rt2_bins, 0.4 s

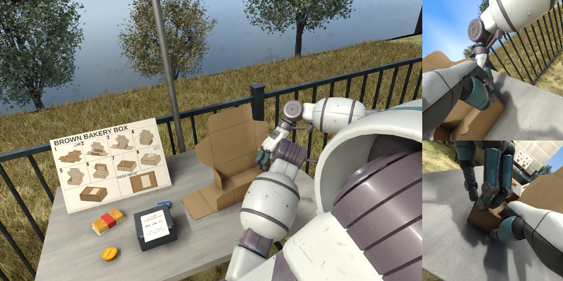R 743 -113 28, 1 3 -100, -3 100 3, 4, tips 22 70 148, 29 94 154, 6 96 154. L 641 -89 91, 28 -13 -95, -85 43 -31, 12, tips 22 -57 148, 30 -90 155, 6 -90 154. Base. Camera -52 454 722, 82 -30 -49, -40 -91 -10

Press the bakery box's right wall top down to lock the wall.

0 128 128 128 128 128 128 255 127 122 132 128 132 129 128 130 128 128 128 128 128 128 128 255 128 128 128 128 128 128 128 128 128 128 128 128
